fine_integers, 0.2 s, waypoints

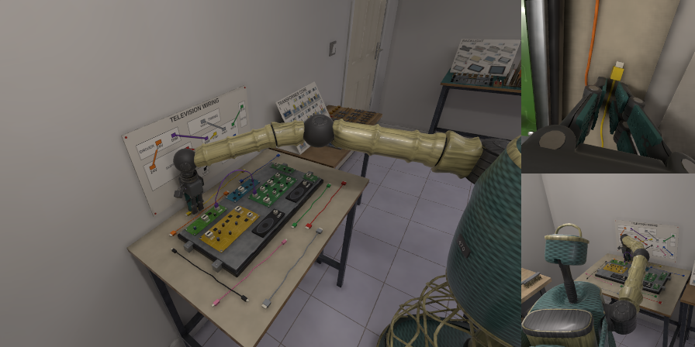R 1056 -202 21, 8 -6 -99, 84 -53 10, 16. Base. Camera 584 549 718, 20 -81 -55, -98 -20 -7
105641,-20157,2060,26673,14794,693,1605,0,0,0

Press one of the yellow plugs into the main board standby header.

105700,-20031,3184,26794,14843,969,3606,0,0,2
